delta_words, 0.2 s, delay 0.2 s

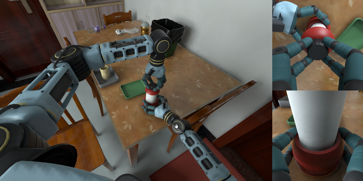R 82 543 407, -52 24 82, 84 -1 54, 66, tips 20 -40 131, 19 42 131, -19 50 131, -19 -50 131. L 85 416 407, 1 100 -1, -86 1 52, 16, tips 20 16 129, 19 -17 129, -19 -14 129, -19 15 129. Base. Head 26 48. Camera 579, 0 74 67, 100 0 0

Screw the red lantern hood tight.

R right 1 down 3 near 1 tipaway 0 close 15t498529495i510453485m512445486r512556484 L up 1 cw 9 close 15t499474486i501541470m501537473r501462472 B500500500
